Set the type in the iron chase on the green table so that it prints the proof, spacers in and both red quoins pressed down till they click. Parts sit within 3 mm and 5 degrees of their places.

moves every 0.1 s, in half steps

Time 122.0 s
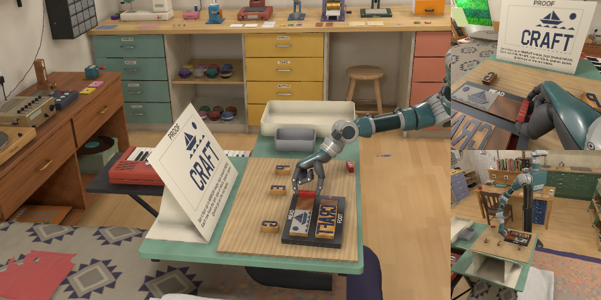C525 R549711618488586450403500524029t515517624i515577625m506545563r490542556l478542551e661661645

R501504496
R501504496
R501504498
R501506498
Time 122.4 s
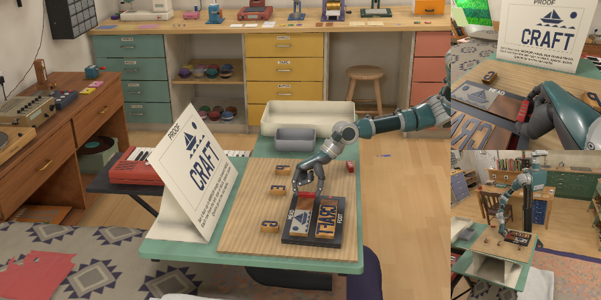C525 R549712618488586450403500524029t515517624i515577625m506545563r490542556l478542551e661661645

R501508498
R501506498500502500500
hold
hold
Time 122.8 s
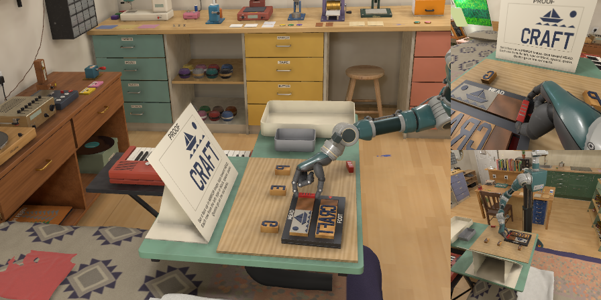C525 R549713618487586450403500525029t515517624i515577625m506545563r490542556l478542551e661662644

Rt501518497i502483497r500501500
Rt501508499i501493499
Rt500499500i500501500r500499500
Rt500499500r500499500
Rt500498500i500501500
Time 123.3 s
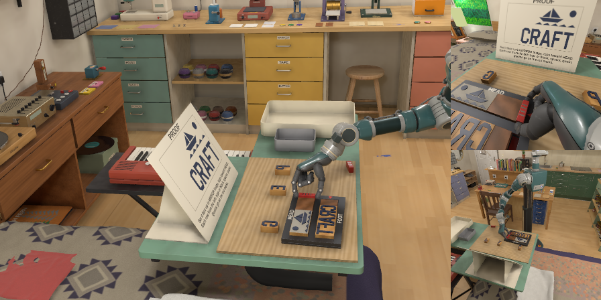C525 R549713618487586450403500525032t515515624i515578625m506545563r490542556l478542551e661662644

Rt500498500i500502500
Rt500497500i500504500
Ri499505500
Rt499497500
Ri499503500
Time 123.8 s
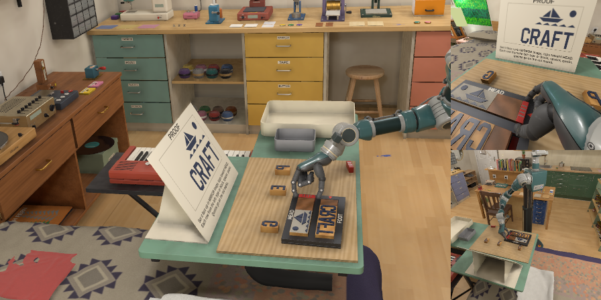C525 R549713618487586450403500525037t515511624i515582625m506545563r490542556l478542551e661662644

Rt500499500
Rt500501500
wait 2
R501490498t500497500i500505500m500499504r500500503l501498502
R503478499i500506500m500498507r500499503l501498505
R507466505502504501500i500502500m500498507r500499507l500499504
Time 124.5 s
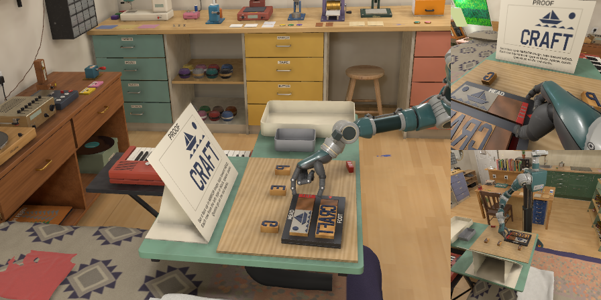C525 R549710618487586450403500525041t515509624i515588625m506543568r490541559l479540554e662661644

R518462515503514499500i500499500m500500506l500499502
R539470539503530497500i500498500m500501504r500500504l500499504
R558482561506546496500m500501503r500500502
R574494576508558495500r500500502l501500503
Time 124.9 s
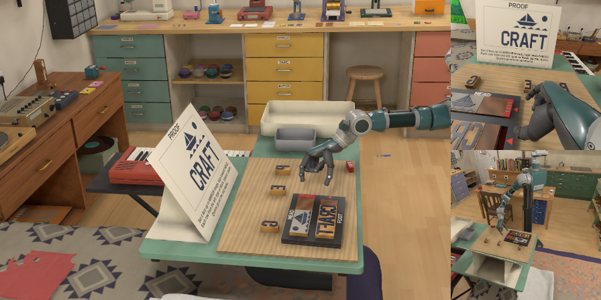C525 R558705629477588458413500549041t515508624i515586625m506543574r490540565l478539558e672662640

R580498582508564495500
R581502585507566492500
R578502586507566492500l500500501
R576502585508568490500
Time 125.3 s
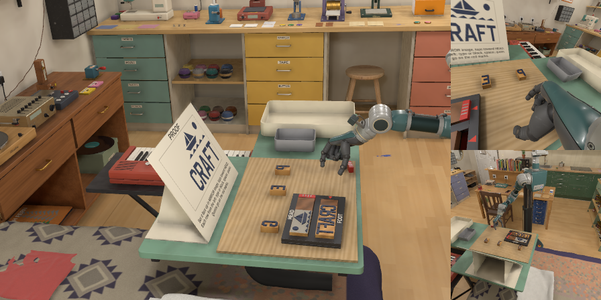C525 R574704648465591477445500584041t515508624i515586625m506544574r490540566l479539559e686668621

R576502585506568490500e514516447
R575502583504566489500e511502483
R570504579502560488500e509492510
R553510562501548492500e499496508
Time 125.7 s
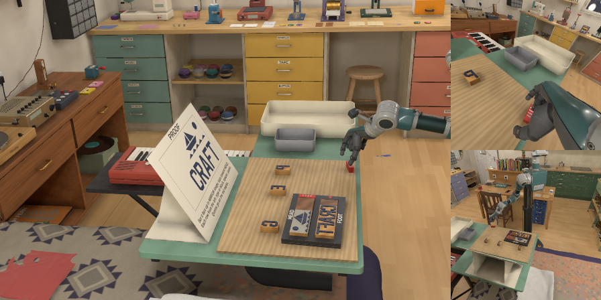C525 R590705666464593495488500599041t515508624i515586625m506544574r490540566l479539560e690669615

R535516542502534494500e492504499
R518522520501518496500e490508494
R505520504
R499514497
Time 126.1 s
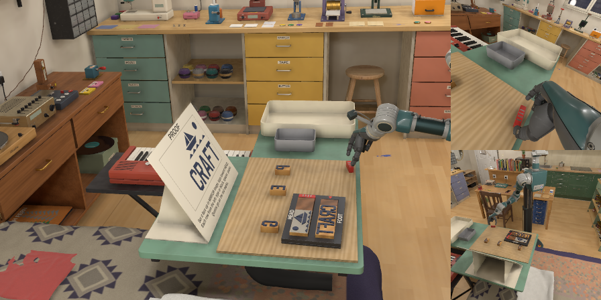C525 R593709671465594500499500600041t515508624i515586625m506544574r490540566l479539560e689670614

hold
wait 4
R497500497
hold
hold
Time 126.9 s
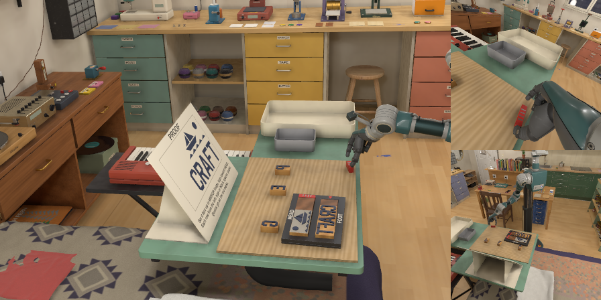C525 R592709670466594500499500600041t515508624i515586625m506544574r490540566l479539560e688670614

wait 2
R501502498
R503510497e503496508
R503516497e506492513
R501520498e505492515
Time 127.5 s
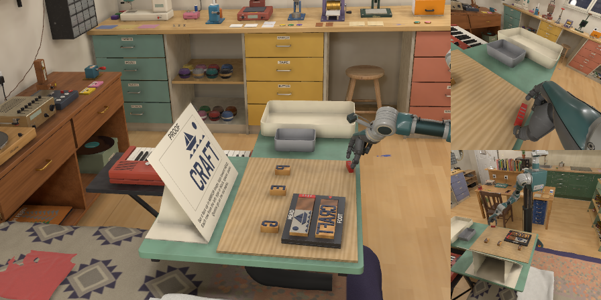C525 R593711670466594500499500600041t515508624i515586625m506544574r490540566l479539560e689670615

R499518497e501492513
R499514497
R501508498
R499504497
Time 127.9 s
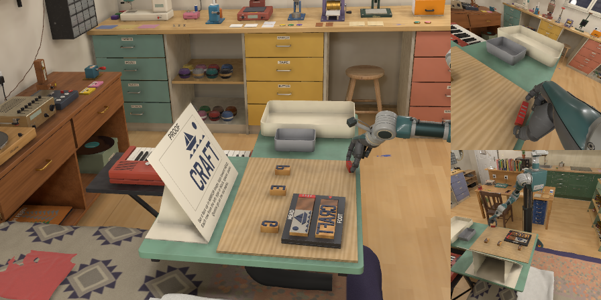C525 R593714671466594500499500600041t515508624i515586625m506544574r490540566l479539560e690669616

hold
hold
hold
Rt500505500i500494500
Rt500511500i500488500
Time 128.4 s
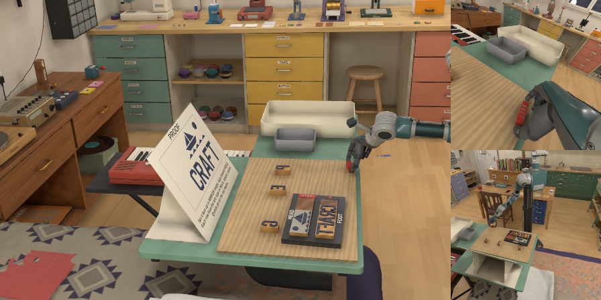C525 R593715671466594500499500600037t515511624i515582625m506544574r490540566l479539560e690669616

Rt500501500i500498500
Rt500507499i501493499m500500499r500500499l500500499
Rt501514498i502486498m500500497r500500497l501500497
Rt501520497i502480497
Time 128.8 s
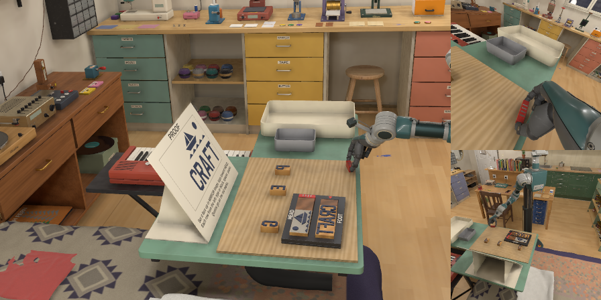C525 R593715671466594500499500600029t515516624i515577625m506544572r490540564l479539558e690669616

Rm500500497r500500497l501501497
Rt502521496i502480496m500500497r500500497l501501497
Rm500500497
Rm500500497r500500497l500500498
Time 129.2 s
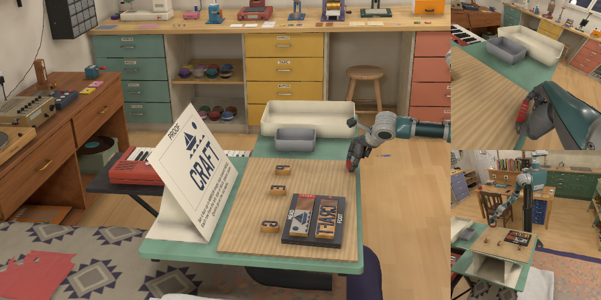C525 R593715670466594500499500600029t515516624i515576625m506544568r490540561l479540554e690669616

Rm500500497l500500498
R501494498m500500497r500501497l500500498
R501484498
R500470496500498500500m500501497r500501498l500501499
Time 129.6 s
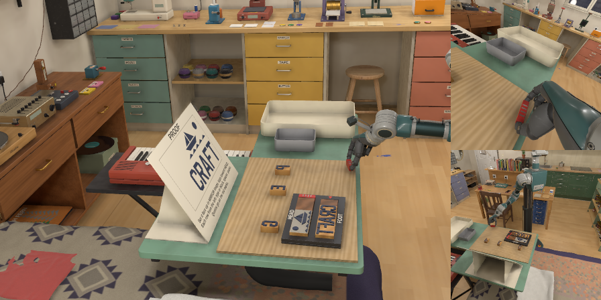C525 R593713670466594500499500600029t515516624i515576625m506544565r490541557l479540552e690668616

R497458492500496500500
R489454479500484500500
R476460452500468500500r499501499l500501499
R464472428500450500500e515470538
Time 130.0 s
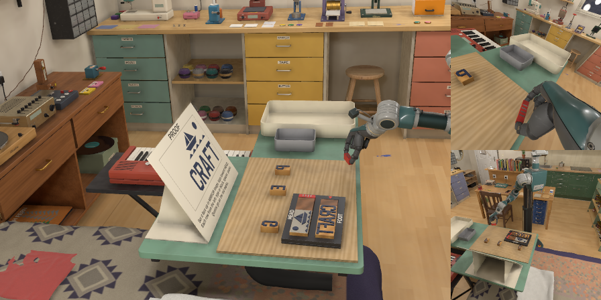C525 R589704663466594494483500599029t515516624i515576625m507545563r490542556l478541551e692666620

R453484411500438500500e513464550
R449494401499430502500e503460559
R446498395499428502500e490462565
R444498395499428502500e471462575
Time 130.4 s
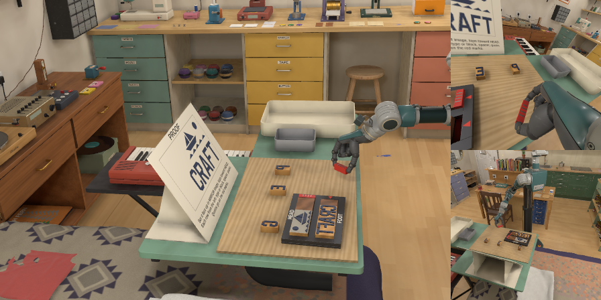C525 R579703642474594479437500578029t515516624i515576625m507545563r490542556l478542551e693658631

R444498395499426502500
R446498397499428502500
R448500402499432502500
R457506417499444502500
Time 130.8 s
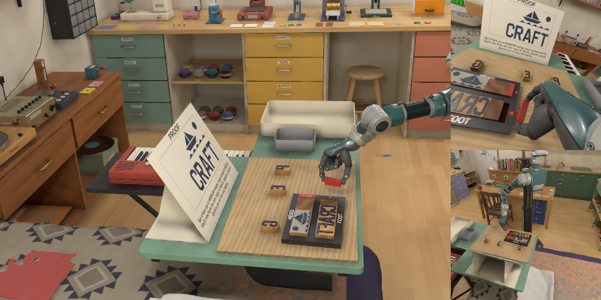C525 R568704621487594469407500538029t515516624i515576625m507545563r490542556l478542551e680651647

R469518441500462500500
R483526467500478500500
R495524485
R500516496
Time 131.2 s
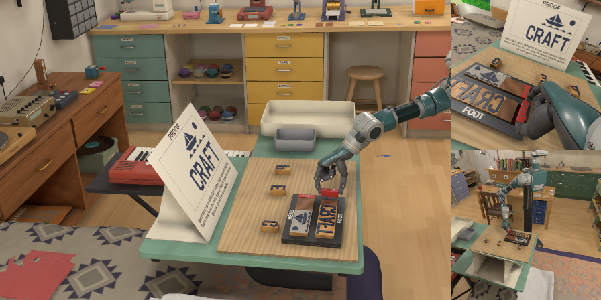C525 R566709615492594467403500524029t515516624i515576625m507545563r490542556l478542551e672649652

R501508498
hold
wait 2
R500500496
R499502491
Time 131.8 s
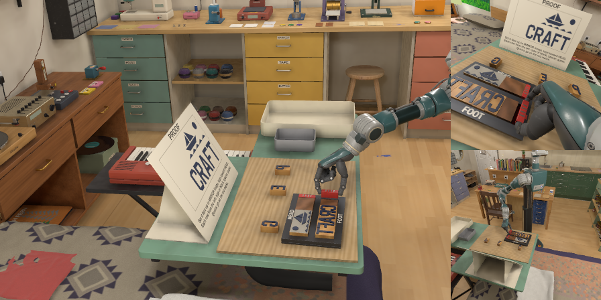C525 R566709615492594467403500525029t515516624i515576625m507545563r490542556l478542551e672650651

R500504489
R500504489500502500500
R499504491
R498504493
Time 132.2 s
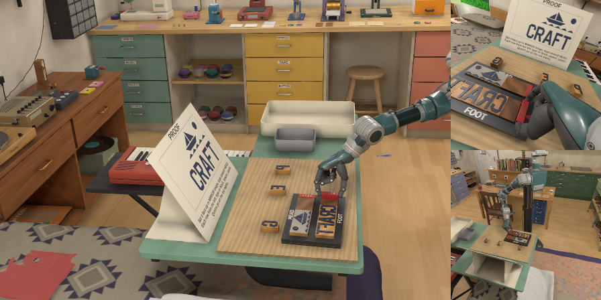C525 R565710614491594467403500525029t515516624i515576625m507545563r490542556l478542551e672652650

R500506496
R501506498
R501506498
R501506498
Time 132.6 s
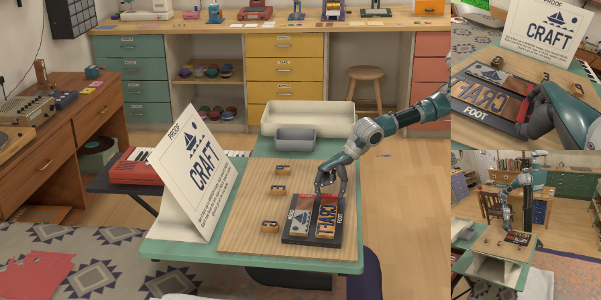C525 R565712613491594467403500525029t515516624i515576625m507545563r490542556l478542551e672653649

R501508498
hold
R501504498
hold
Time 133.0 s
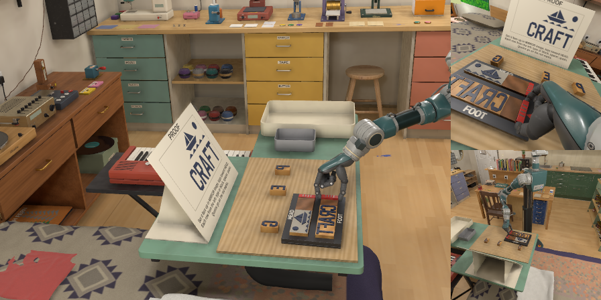C525 R565713613491594467403500525029t515516624i515576625m507545563r490542556l478542551e672653649

hold
Rt501511499i501490499
Rt500499500i500499500
Ri500501500
Rt500499500i500502500
Rt500499500i500502500
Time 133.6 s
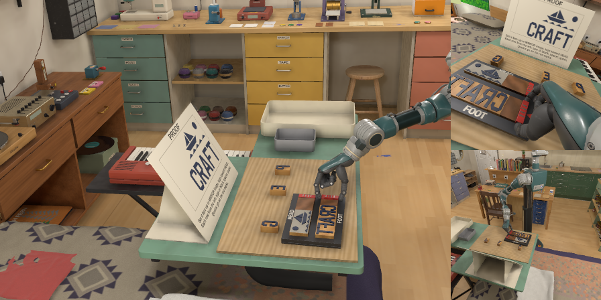C525 R565713613491594467403500525033t515514624i515578625m507545563r490542556l478542551e672653649

Rt500498500i500503500
Rt500497500i500505500
Rt500497500
Rt500497500i500504500
hold
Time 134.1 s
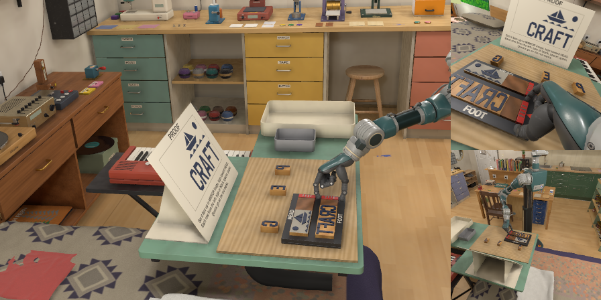C525 R565713613491594467403500526037t515511624i516581625m507545563r490542556l478542551e672653649

R499496497
R499486497i499502500e495486513
R501476496t500501500i499500500e496484516
R503476497i500499500m500499503r500499502l500499502e499486513
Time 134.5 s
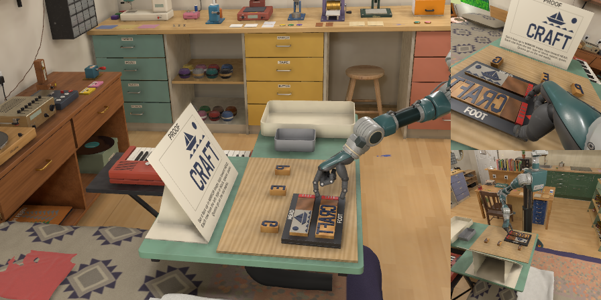C525 R565710613491594467403500526039t515510624i515583625m507545563r490542556l478542551e671651651

R503482497m500499507r500499504l500499503e502492507
R503490499t500501500m500498507l501497504e500494504
Rm500500506r500499506l501499505e499496504
Rm500500505
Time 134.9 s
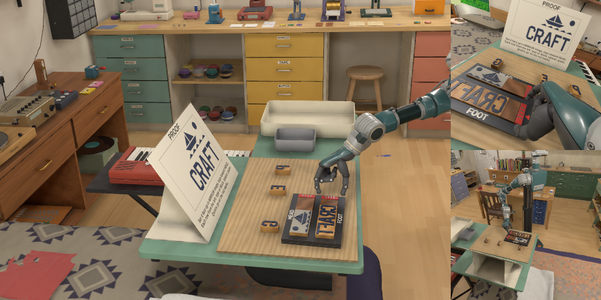C525 R566708613491594467403500526037t515511624i515582625m507543571r490541561l478539556e672650651

Rr500500504l500500503
Rt504503501i500503500m500500503
Rt530518499i501516499m499501515r500499507l501499502
Rt550541486i505536491m497530546r499509535l500500517
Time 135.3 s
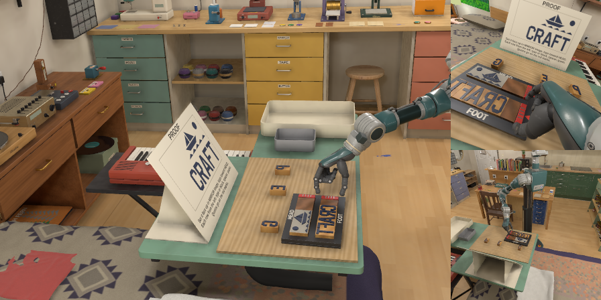C525 R566708613491594467403500526034t525516626i515588625m506543579r490540567l478539559e672650651

Rt547561468i507546480m497583543r495551554l492522541
Rt517568456i509538477m499600511r493595530l482564537
Rt489555461i507523482m501572484r495586499l482576510
Rt486529479i504511490m501528483r497551477l489558484
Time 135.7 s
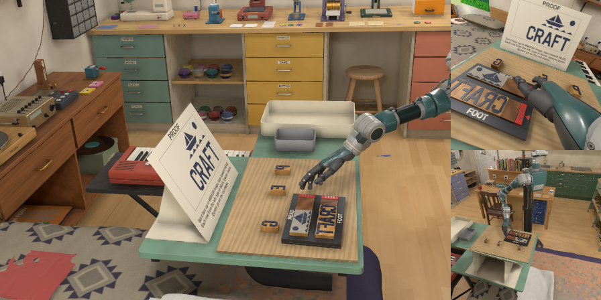C525 R566708613491594467403500525032t569593580i525638602m504642613r483626613l462597603e672650651

Rt492507497i500501500m500505495l497523485
Rt498491508i494480518m500480512r500497502l500505495
Rt493478514i490448529m500432515r502456520l502481512
Rt482465511i493420522m501405482r505412503l511439511
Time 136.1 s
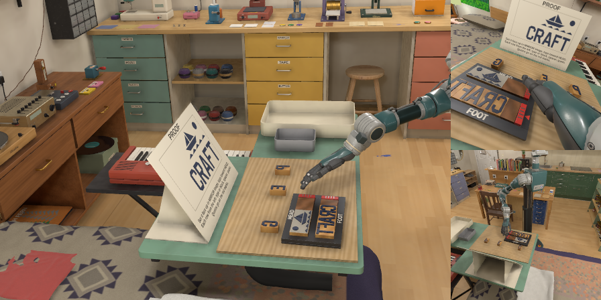C525 R566708613491594467403500525011t557592584i520619618m504617623r483626612l461615592e672650651

Rt470458500i498430507m502426454r507414463l516424482
Rt472465493i501462497m502468456r506450449l513447459
Rt481480495m501494480l509482466
Rt492493496i500497499m500499494r500498490
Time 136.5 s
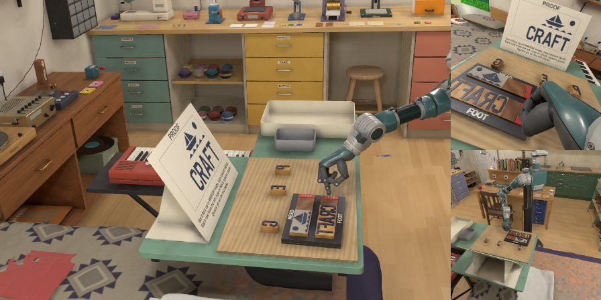C525 R566708613491594467403500526000t526547584i517552626m506543577r490540571l477539565e672650651

Rt496497497i500497499r500500495l501500495
R499504497l500500496
R499512497t498498498i500498500m500500499
R501516498
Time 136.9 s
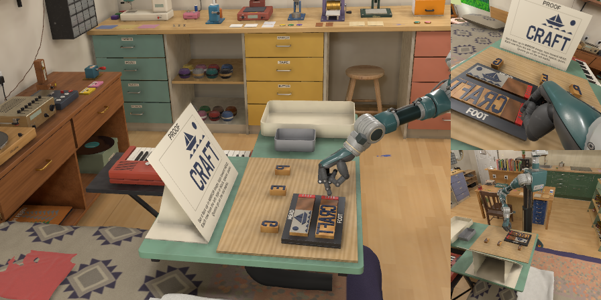C525 R566709613491594467403500525000t522545581i517549625m506543575r490540566l478539560e672651651

R503516499
R501516498
R501518498
R503522497
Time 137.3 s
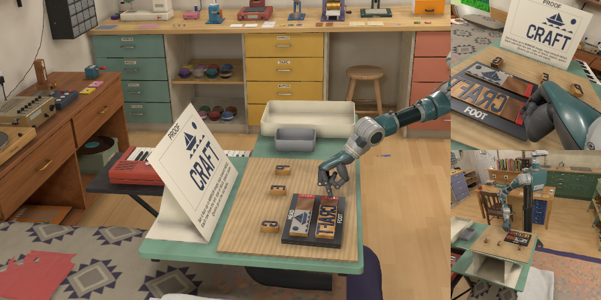C525 R565711614490594467403499525000t521544580i518545623m506543574r490540566l478539559e672652650

R503524497i499502501
hold
R506524496i499504501
Ri499506502
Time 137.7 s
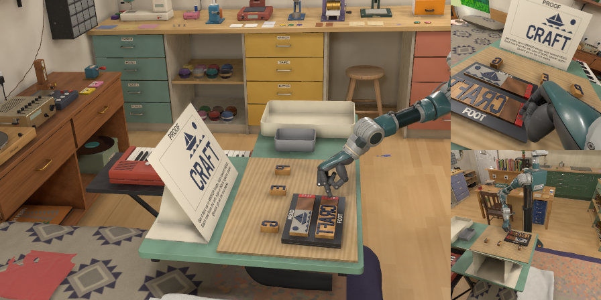C525 R565711614490594467403498525000t521544580i518543623m506543574r490540566l478539559e671652650

Ri499506502
hold
R510518495i499507503
R508510495
R506498496i499507503
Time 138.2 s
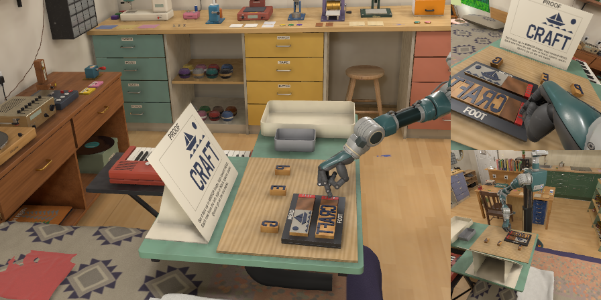C525 R565711614491594467403499525000t521544580i518545624m506543574r490540566l478539559e671652650

R501484498i498508502
R485476501i498508502
R466480506i500501500
R449492510i500499500
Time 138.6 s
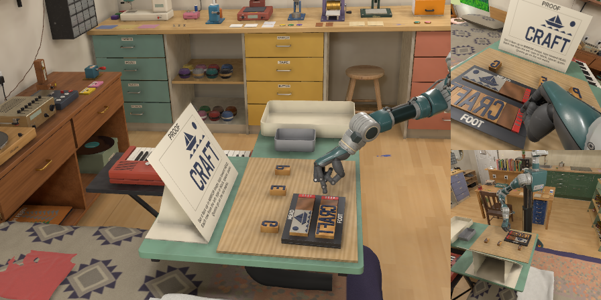C525 R561707615491594467403500526000t521544580i517548624m506543574r490540566l478539559e668651652

R435500511
R440504511
R454504508
R474506505
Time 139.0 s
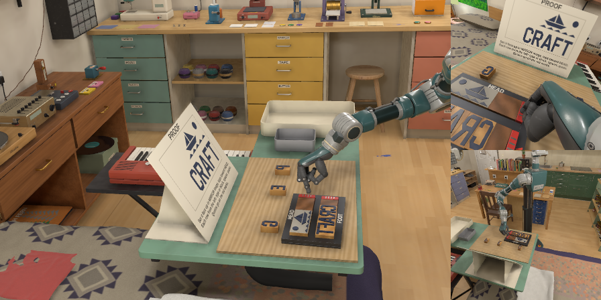C525 R549708617492594467403500525000t521544580i517548625m506543574r490540566l478539559e657652654

R491510501
R501516498
R501516496
R501516498
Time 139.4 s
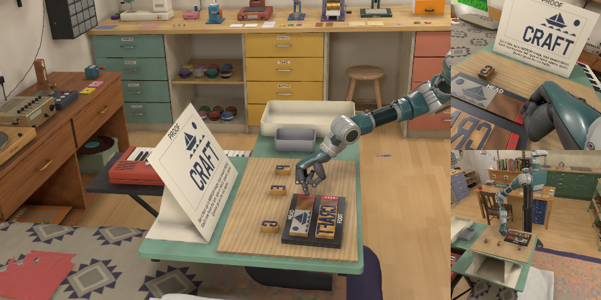C525 R548710618491594467403499526000t521544580i517547624m506543574r490540566l478539559e655653653

R503520499
R504524500
R505526498
R508526497i499505502
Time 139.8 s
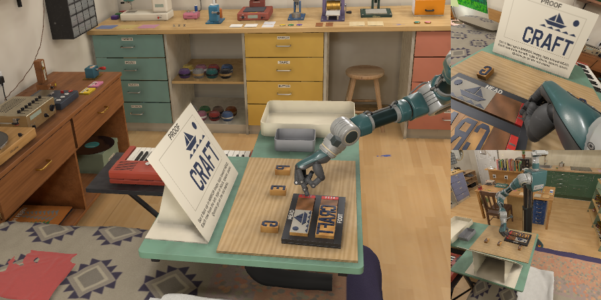C525 R548711618489594467403498525000t521544580i518543623m506543574r490540566l478539559e655653653

hold
R510526497500500496500i499507502
hold
Ri499509503
Ri498510503
R508520497
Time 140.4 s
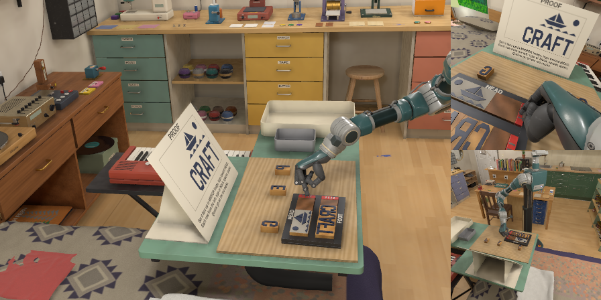C525 R548711618490594466403498525000t521544580i518544623m506543574r490540566l478539559e655653653

R508510497i498508503
R507492498
R505468498500500500500i498509503
R510434495494500510500i499506502
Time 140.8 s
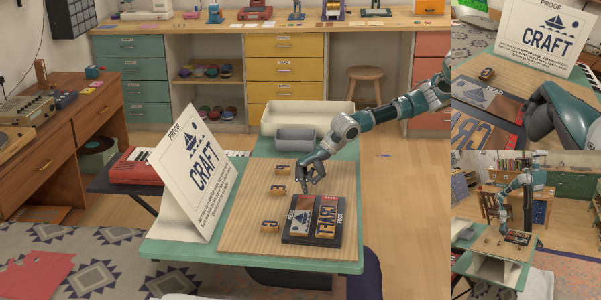C525 R549706618490594466403499525000t521544580i516553626m506543574r490540566l478539559e656652654

R524410492483502521500i500498499
R538400491473506530500i501495499e584476500
R542402491468506539500e596474490
R540416492468506539500i500497499e586472488
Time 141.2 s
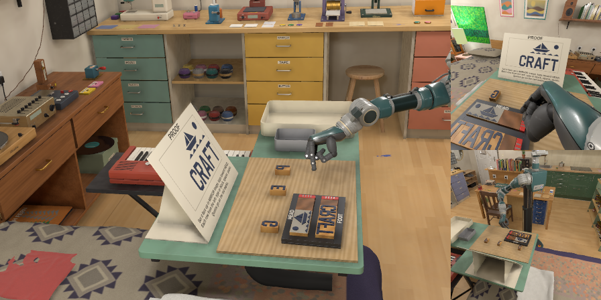C525 R556686615469581450406482530000t521544580i517549625m506543574r490540566l478539559e672648653

R529438492475506531500i500499500
R517464494484504519500
R506486496
hold
